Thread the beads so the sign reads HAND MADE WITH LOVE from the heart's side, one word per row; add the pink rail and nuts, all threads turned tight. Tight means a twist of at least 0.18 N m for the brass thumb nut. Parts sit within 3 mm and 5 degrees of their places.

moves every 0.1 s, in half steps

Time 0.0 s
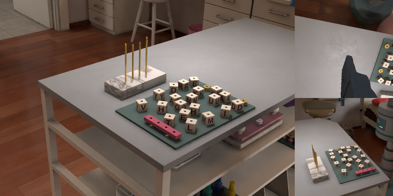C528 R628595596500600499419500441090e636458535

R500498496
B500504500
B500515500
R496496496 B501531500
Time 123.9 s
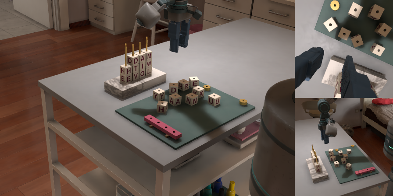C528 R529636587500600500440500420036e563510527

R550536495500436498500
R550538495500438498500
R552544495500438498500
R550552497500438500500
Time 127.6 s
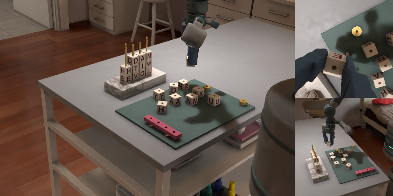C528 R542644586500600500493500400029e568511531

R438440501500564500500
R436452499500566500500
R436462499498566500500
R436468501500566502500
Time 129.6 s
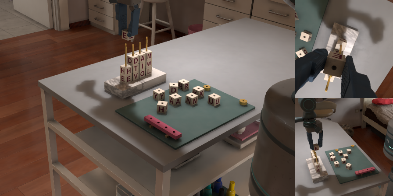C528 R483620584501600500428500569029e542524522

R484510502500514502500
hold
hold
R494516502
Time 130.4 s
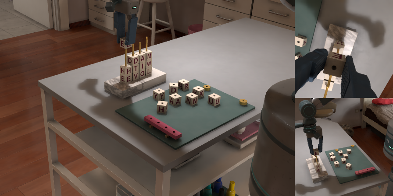C528 R481628584500600500430500572029e540528523

R496576502
R496578502
R496566502
R496548502
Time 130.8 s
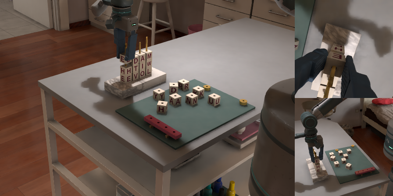C528 R481643584500600500430500572029e538536525

R498534502
R498518502
hold
hold
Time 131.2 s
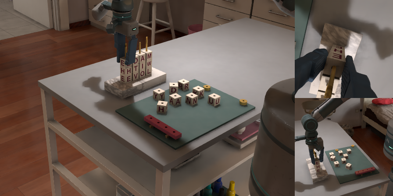C528 R481645584500600500430500572029e537538525

R496506502500500498510
R496506502500500498507
hold
hold
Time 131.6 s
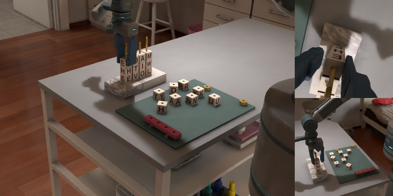C528 R481646584500600500430500572036e537538525

hold
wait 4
R496494502
R494480504
R494452504
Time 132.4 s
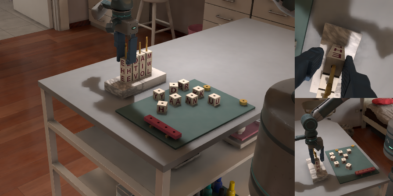C528 R481643585500600500430500572036e537537525

R494430502
R496418502
R496426500
R500446498500498500500
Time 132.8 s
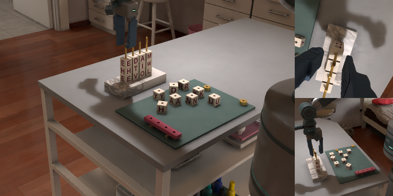C528 R481628585500600500430500572036e540529523

R504466490500496500500
R518488472498490500500
R528502454498482500500
R543520434500474498500
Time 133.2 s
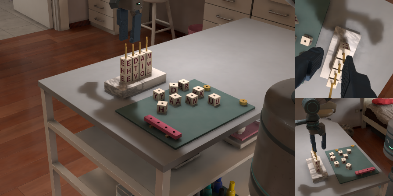C528 R485623579499600500425500566036e543520519

R553532423500470498500
R557544417500468498500
R559550419498468500500
R555556419498468498500
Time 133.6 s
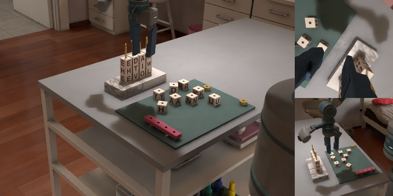C528 R497631563499600501412499548036e547508512

R553562423498470498500
R549570427498472498500
R547576434498474498500
R535578448498480498500
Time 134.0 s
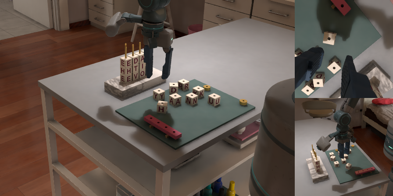C528 R508644548500600500404500529036e547506510

R524576464500486500500
R512562480
R504542490
R498522498
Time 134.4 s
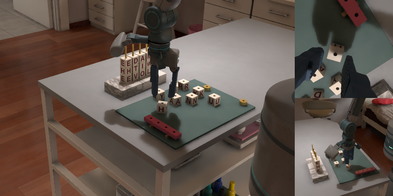C528 R512657543500600501403500523036e543511512

hold
hold
hold
R498524500
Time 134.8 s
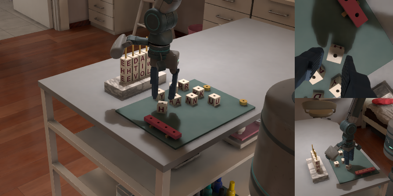C528 R512657543500600500403500523036e543511512

R498544498
R498552498
R496542500
R498526500
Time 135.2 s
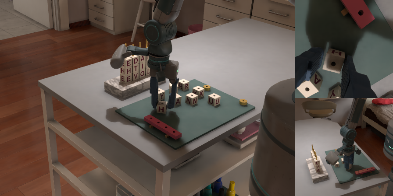C528 R512666542500600500403500523036e540518515

R502512498
hold
hold
hold
R496502502500502498489
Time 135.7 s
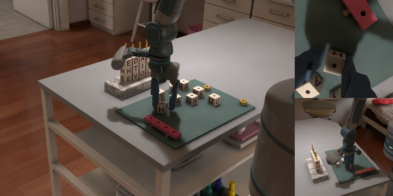C528 R512667542500600500403500523036e540518515

hold
R498504500498500500500
R498504500
R498504500500500500500
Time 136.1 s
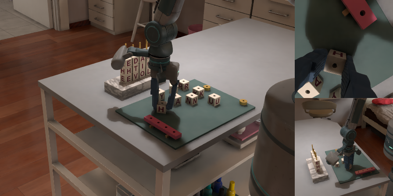C528 R512667542500600500403500524029e540518515

R498504500500500500496
hold
hold
hold
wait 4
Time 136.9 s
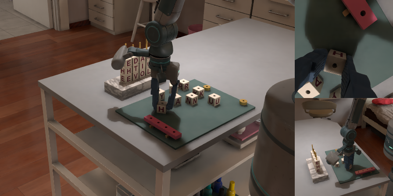C528 R512667542500600500403500524029e540518515

R498480502
R496452502
R494420510500502500500
R492406522500506498500
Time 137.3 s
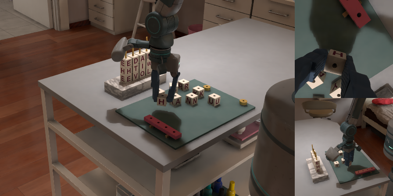C528 R512657543499600500403499524029e543511513

R490406540500510498500
R487414556500514498500
R483424574500520500500
R479434586500522500500
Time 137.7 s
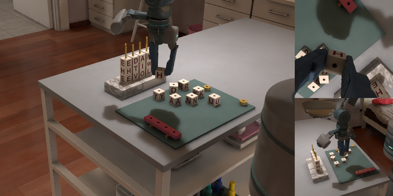C528 R510639553500600500406500534029e551503511

R477446596500524500500
R477456600500526500500
R477462604502528500500
R477466606502528500500
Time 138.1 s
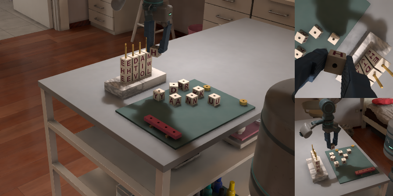C528 R506628573500600499414500550029e552507517

R475468604502528500500
R477470604502526500500
R477476594502524500500
R481486582502520500500
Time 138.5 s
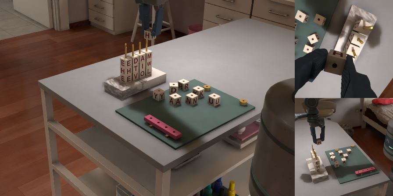C528 R502621593500600499425501566029e551519526

R485498558502516500500
R490506538502510500500
R494508520
hold
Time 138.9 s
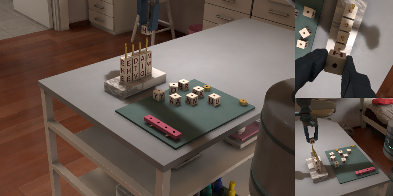C528 R500621602500600500430500572029e550527531

R496504502
hold
hold
hold
R494502504
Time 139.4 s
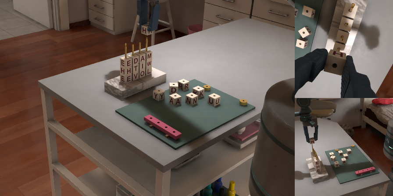C528 R500621602500600500430500572029e550527531

hold
hold
hold
R496516502
R496530502
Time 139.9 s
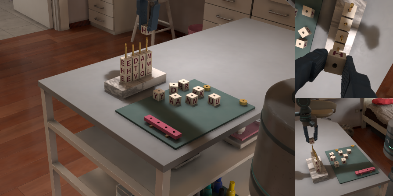C528 R500621602500600500430500572029e550527531

R498542502
R498546502
R498556502
R496560502
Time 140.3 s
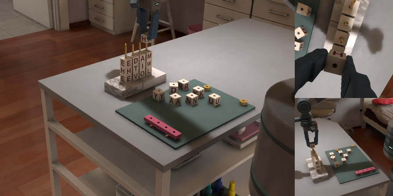C528 R500630603500600500430500572029e549532532

R496552500
R496534502
R496518500
hold
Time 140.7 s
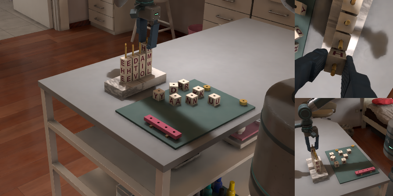C528 R500638602500600500430500572029e548535534

hold
R496506502500500500510
R496506502498500500507
hold
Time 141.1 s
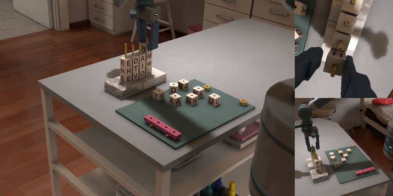C528 R500638602500600500430500572036e548536534

hold
hold
hold
hold
R496492504
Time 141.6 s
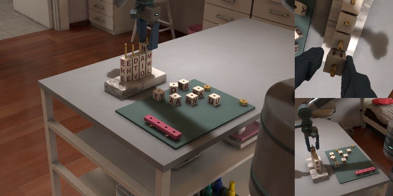C528 R500638602500600500430500572036e548536534

R494478504
R494456504
R496440502
R498442500500496500500
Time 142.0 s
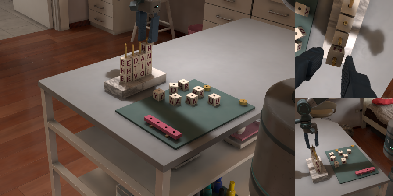C528 R500629603500600500430500572036e549532533

R500456494500488500500
R506478482500470498500
R512488472500454498500
R516500466500442500500
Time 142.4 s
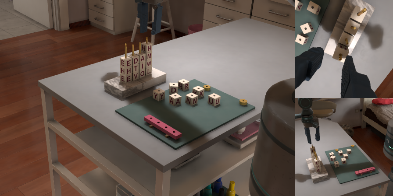C528 R501623599500600500418500557036e551524529

R518506462500438500500
R520512460498436498500
R518514460498436498500
R518516462498436500500
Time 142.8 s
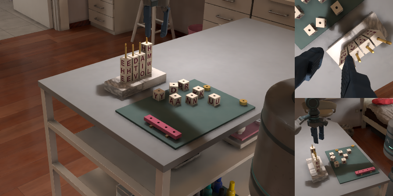C528 R506624591500600500401500515036e553516525

R518518462500436500500
R520520460500436498500
R518520460500436498500
R518520460498436498500
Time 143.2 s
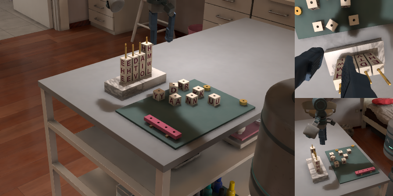C528 R511627583500600501405500469036e555510522

R518520462498436500500
R518522460498436500500
R520522460498436498500
R518524460500436498500
